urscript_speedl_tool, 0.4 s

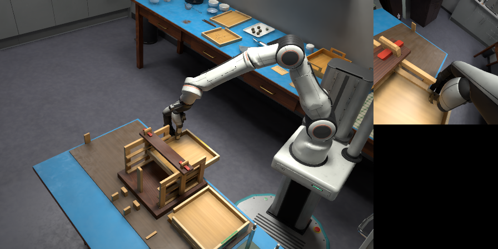R 28 1132 1247, 15 95 -26, -63 30 72, 8, tips 22 51 176, 32 81 178, 10 81 177, -14 58 83, -30 54 77. Base. Camera 1255, 5 65 76, 100 -7 0

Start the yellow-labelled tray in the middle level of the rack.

speedl(in_tool([0.000, 0.000, 0.000, 0.00, 0.00, 0.00]), a=5)
rq_move(227)
set_thumb([0.000, -0.017, 0.002])
set_index([0.000, 0.015, 0.001])
set_middle([0.000, 0.014, 0.001])
set_ring([0.000, 0.000, 0.000])
set_little([0.001, 0.000, -0.003])
set_base([0.000, 0.000, 0.000])
